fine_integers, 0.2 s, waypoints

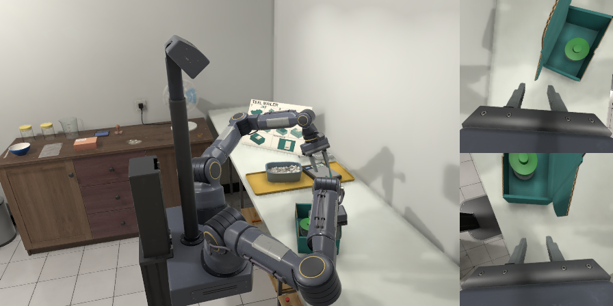R 408 -202 170, 19 16 -97, 96 -22 15, 40. L 566 170 223, 23 -32 -92, -97 0 -25, 46. Base. Camera -97 -1046 935, 19 88 -43, 97 -23 -4
40793,-20227,16955,-24237,-19570,-3894,4000,56588,17044,22313,20959,-21871,6157,4588,0,0,0

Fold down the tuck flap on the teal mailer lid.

37131,-17183,15937,-25024,-18770,-2912,4000,56452,18879,22578,22723,-20048,6126,4587,-2,10,-3
